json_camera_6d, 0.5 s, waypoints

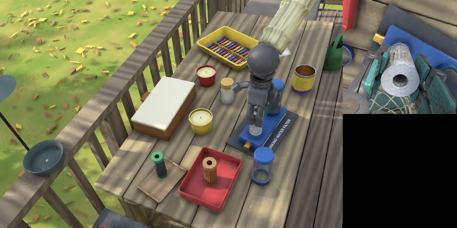R 284 6 996, 13 68 72, 46 -69 56, 39. Base. Camera 889, -14 -69 -71
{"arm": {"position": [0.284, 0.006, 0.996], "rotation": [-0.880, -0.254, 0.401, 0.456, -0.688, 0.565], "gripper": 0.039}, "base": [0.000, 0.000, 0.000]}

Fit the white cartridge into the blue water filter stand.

{"arm": {"position": [0.284, 0.009, 1.000], "rotation": [-0.874, -0.252, 0.415, 0.465, -0.681, 0.566], "gripper": 0.068}, "base": [0.000, 0.000, 0.000]}
